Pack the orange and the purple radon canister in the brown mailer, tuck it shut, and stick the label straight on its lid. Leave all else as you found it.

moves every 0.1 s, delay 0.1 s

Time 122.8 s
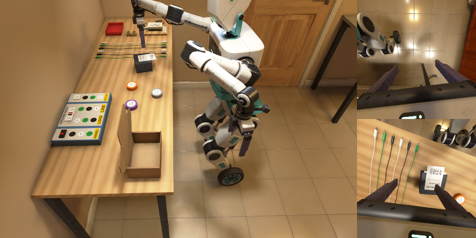C546 R434712635500600500518500402128e489644584 L557718424500600500518500402128e509640481

hold
R500497500 L500497500
R500490500e500491500 L500490500e500491500
R500482500e500482500 L500482500e500482500
R500477500e500478500 L500477500e500478500
R500477500e500478500 L500477500e500478500
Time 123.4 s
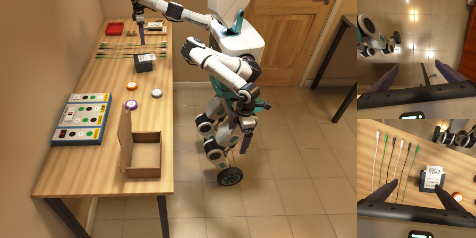C546 R434706635500600500518500402128e489640584 L557712424500600500518500402128e509636481

R500480500e500479500 L500480500e500478500
R500486500e500482500 L500486500e500482499
hold
hold
hold
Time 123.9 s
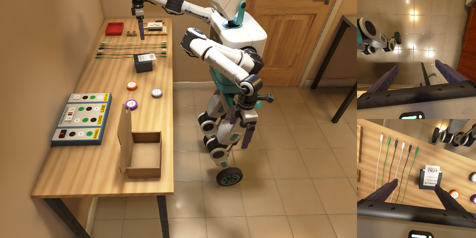C546 R434699635500600500518500402128e489630584 L557705424500600500518500402128e509626481

hold
hold
R511498507501500495468 L506487503503500490468
R524496515503500488500 L512474507507499478500
R537494525504501482500 L516461512511498468500
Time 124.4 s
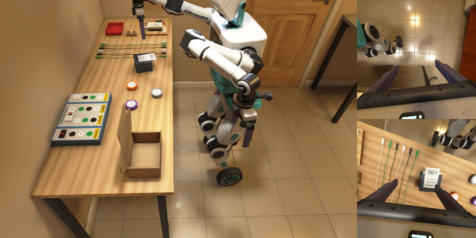C546 R438698637505600501518500402128e489630585 L559701425510599503518501402128e508628482

R548492531505501476500 L520451515514497461500
R557489535506501472500 L522444517516496458500
R560487536506502470500e489513519 L521441518518494458500e492531490
R561484536505503469500e489515520 L518439519519491459500e496529484
R561483535505503469500e489519520 L514438520519489459500e496530482
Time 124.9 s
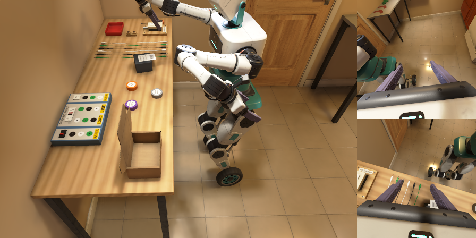C546 R466692656551585510516502401096e484636593 L569672434571563531531512406096e501645484

R561481534504504469500e490523519 L508437522519486460500e498532481
R561478532504505468500e491524520 L500439524519482462500e499532480
R560476531504506468500 L489447529518477465500
R557475527503507469500 L478458531516474468500e504542482
R545478520502506475500 L472477527511476477500e509557481
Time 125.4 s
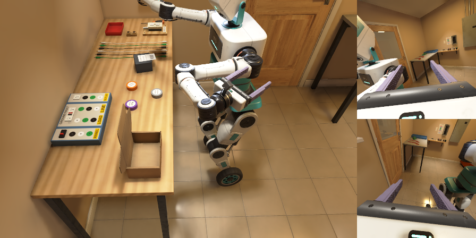C546 R500681674591541508507502400096e479648604 L568641447574491567567508427096e501662474

R532483513501505481500 L472496521505481486500e519577480
R526485509501505484500 L473504518502485491500e531582478
R525485509501505485500 L472505517502486491500e538571480
R529480507501507482500 L469510519501486492500e547565480
R533473503501510477500 L463518520499485492500e558561479
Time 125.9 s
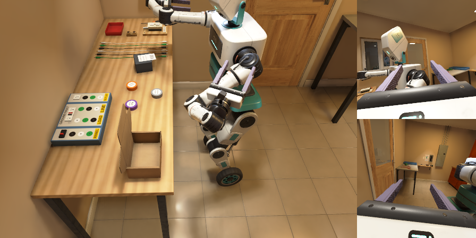C546 R517671681600507497497504400096e477658612 L552640458544470585588494453096e513699464

R534469500501512474500 L459523521498485492500e558550482
R527463485501517472500 L454528523497484493500e554537487
R514458465501522471500 L447534526495484493500e548528491
R496463450502522475500e503528492 L445538526493485493500e543519491
R479473442503519481500e505541480 L445539526492485494500e540512487
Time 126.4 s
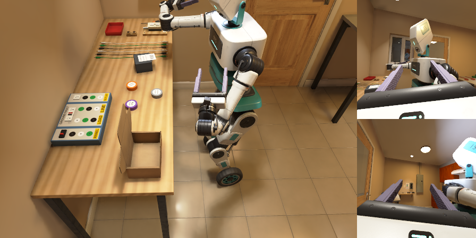C546 R530651671585459466469514406096e478672619 L527655471515471595595479479096e542724456

R469484442503515486500e515562477 L446538525490486495500e536504482
R466493445503513491500e527577484 L448538524488487495500e531496478
R463499447504511494500e539579498 L448538524487487494500e526490474
R460504447506510495500e545569510 L447540524485487494500e513490481
R458509447507510496500e545554521 L445541524483487494500
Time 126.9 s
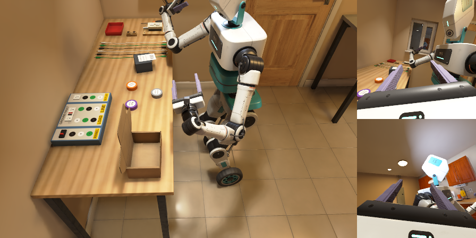C546 R513645640563447443450529418096e489705611 L498677485491492599594467506096e560725447

R457513448507509498500e538537526 L444541524482487495500
R456516449509509499500e529522529 L444541524480487495500
R456519450511509499500e519510529 L445540524478487494500
R456523452512509501500e511501528 L445539523476486494500
R455526454514510502500e503495526 L444539523474486494500
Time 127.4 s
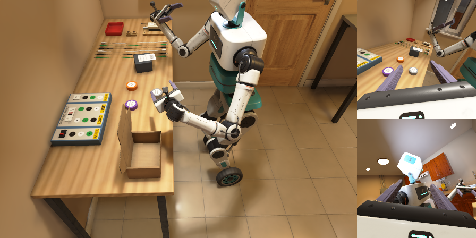C546 R490653611552458426439543433096e506723624 L469701499471531591585465539096e553721444

R455529455516510503500e500489530 L444539522472486494500
R454532457518510504500e498483536 L445538521471486494500
R455537459521511505500e496476538 L448535519471487495500
R455541462523512506500e494471536 L451531518471488495500
R455545465525512508500e491469529 L460522514476490496500
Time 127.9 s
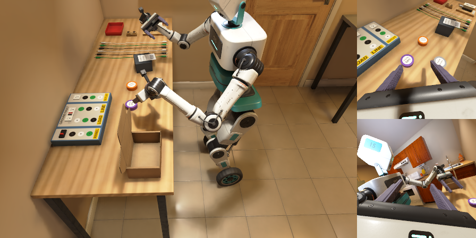C546 R466672587540490409426555461096e506715641 L441724510462575554570485570096e531711450

R455548468527513509500e487474515 L471514510482492498500
R456551471530514510500e486480503 L482506505490495499500
R456553474533515512500e486483498 L492499502496497500500
R457555478535515513500e486485495
R458557482536514514500 L499498500
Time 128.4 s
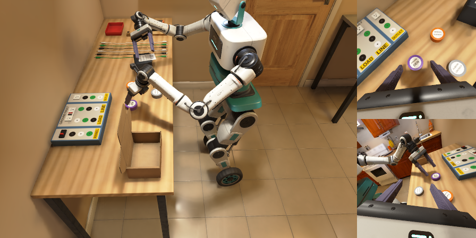C546 R444700570516547413412546509096e499703646 L431730514462587531562500578096e517703461

R460554487536514514500
R464549492534513514500
R472539495528511513500
R479527497521508510500
R487515498512505506500
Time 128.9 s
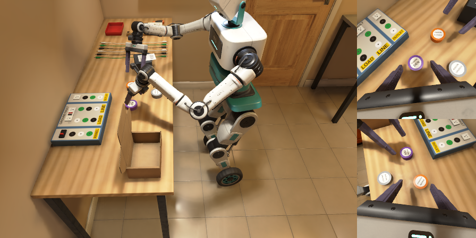C546 R426727564484588456411506545096e491697639 L430730513461587531562500578096e517703461

R494505499505502502500
hold
hold
R500501500 L499502501
R497511497 L495511502500501500500
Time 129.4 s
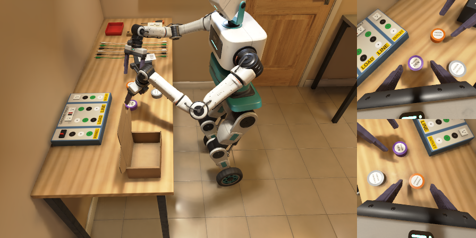C546 R424730564480591463412500548096e489696636 L430730513461587531562500578096e517703461

R494521494500501500500 L491520503
R493527492 L489526504
R494528492 L490527505
R495524494 L492524505
R497519495 L494519504
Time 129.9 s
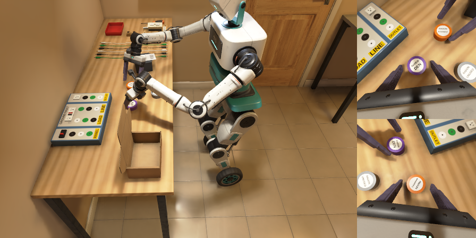C546 R421742560480591463412500548096e490699633 L425742516462587531563500578096e517705464

R499511497 L497510502
L500503500
hold
hold
R500500500500500500462 L500500500500500500462
hold
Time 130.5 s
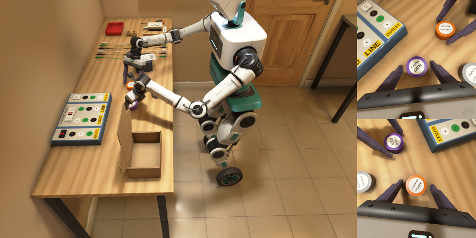C546 R420746559480591463413500548096e490701631 L424746516461587531563500578096e517706465

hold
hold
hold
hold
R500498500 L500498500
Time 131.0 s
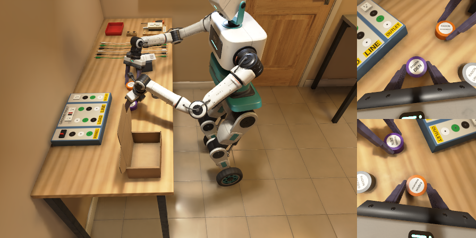C546 R420746559480591463413500548068e490701631 L424746516461587531563500578068e517706465

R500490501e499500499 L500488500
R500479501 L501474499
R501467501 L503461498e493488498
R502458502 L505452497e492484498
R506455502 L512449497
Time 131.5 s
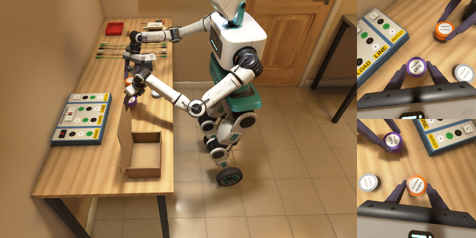C546 R420735560479591463413500549068e489699631 L425733516461587531563500578070e515703465

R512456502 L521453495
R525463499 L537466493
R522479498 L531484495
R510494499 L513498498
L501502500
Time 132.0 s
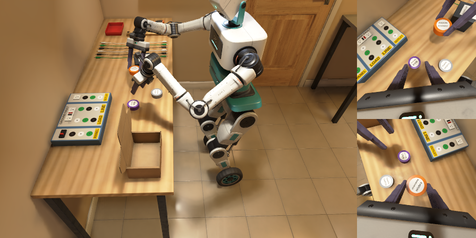C546 R429717560479591463413499549068e486692634 L438714513460586531563501578058e516699458

hold
hold
L496510500500500500538
R500500500 L491521500
L488530500
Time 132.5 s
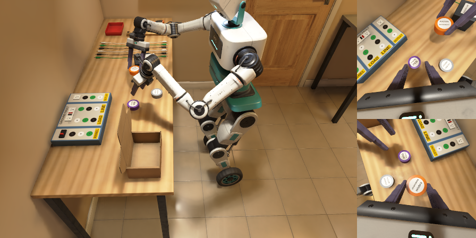C546 R429717560480591463413500548068e487692634 L437718513461587531563500578058e516700458

L486534500
L486536503
L488534506
L491530506
L493527505
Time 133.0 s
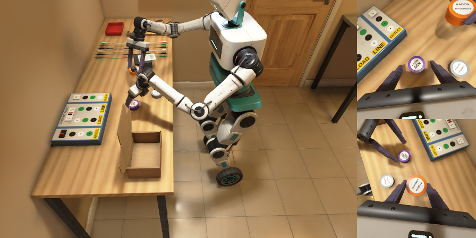C546 R429717560480591463413500548068e487692634 L430736515462587531563500578096e518705461

L494522505
L496518504e502508507
L498510502
hold
hold
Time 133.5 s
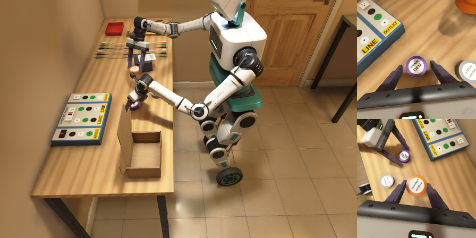C546 R429717560480591463413500548068e486692634 L427746516461587531563500578096e519708464

hold
L500500500500500500462
hold
hold
hold
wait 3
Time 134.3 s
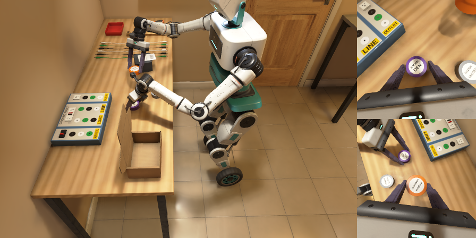C546 R429717560480591463412500548068e486692634 L427746517461587531563500578071e519708464

hold
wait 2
R502499500 L500498500
R510497500 L501488499
R521495499 L501475499
R534492497 L502462498
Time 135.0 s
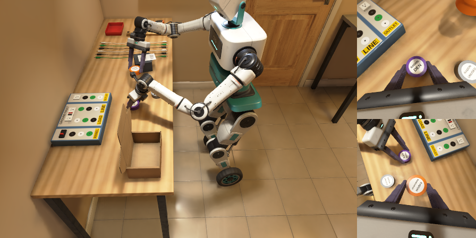C546 R431717560480591463413500548068e487692635 L428744516461587531563500578068e518708464

R542490497 L503454498
R545489497e505495514 L509450496
R543490497e503491514 L518453495e496487493
R534492497e501490511 L534464493
R523495498e500489509 L547477491
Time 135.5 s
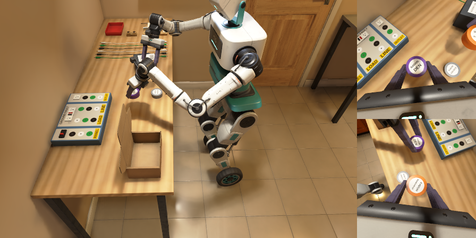C546 R452712559479591463413499549068e490692642 L432719515461587531563500578068e515699461

R512497499e500492506 L551485490e519504472
L549489492e520494466
L539493494e516489469
L526495496e511492480
R500500500 L513498499
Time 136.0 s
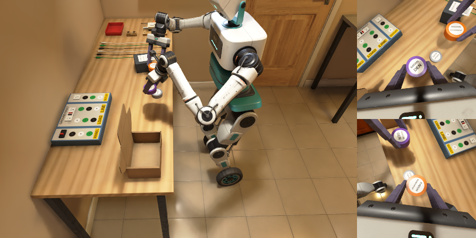C546 R459710558480591463412500548068e490689644 L457710510460586531562501578068e524698446

L504500500
hold
hold
hold
B500500503
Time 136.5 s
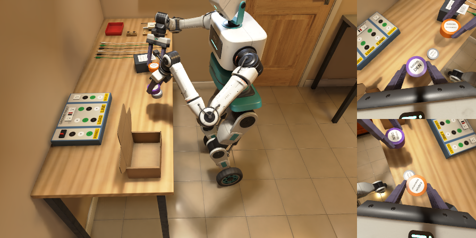C546 R459710558480591463413500548068e490689644 L460710510461587531563500578068e525698444

B500500509
B500500517
B500500524
R500500499 B500500530
L501499499 B500500536
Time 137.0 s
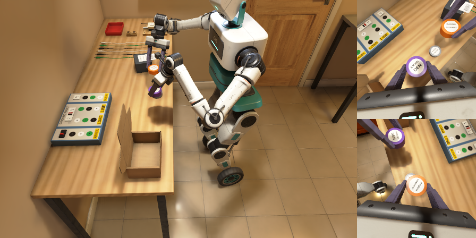C546 R458710551482591462410500543068e485689640 L463710503459587529558500581068e530698441

B500500542
B500500548
B500500553
B500500558
B500500563
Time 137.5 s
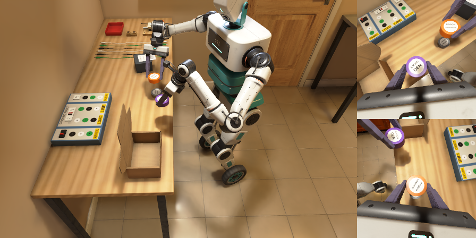C546 R461710530489591460404500526068e472689623 L474710483455587521543500591068e550697435

R500499499 L500500499 B500500567
B500500571
B500500574
L501500500 B500500577
B500500580
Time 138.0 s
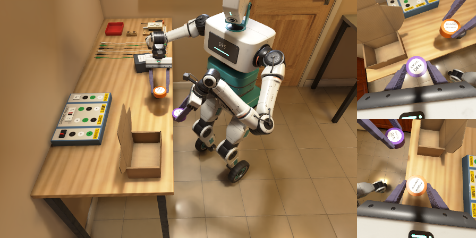C546 R471710499500591458400500499068e457689593 L496710458451587508517500599068e582698432

R501500500 B500500581
B500500582
B500500583
B500500583
B500500583
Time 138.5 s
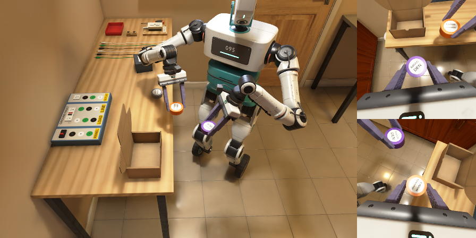C546 R494710468513591460405500468068e451689553 L530710437451587493485500599068e619698439

B500500582
B500500580
B500500577
B500500575
B500500572
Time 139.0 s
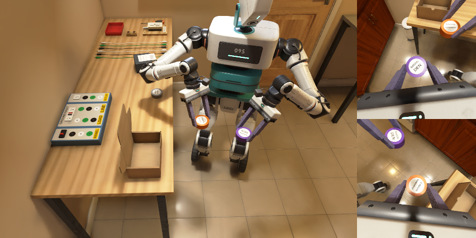C546 R523710447525591466419500441068e457689514 L568710428455587478456500590068e652698457

B500500568
B500500564
L499500500 B500500559
B500500554
R499500500 B500500549
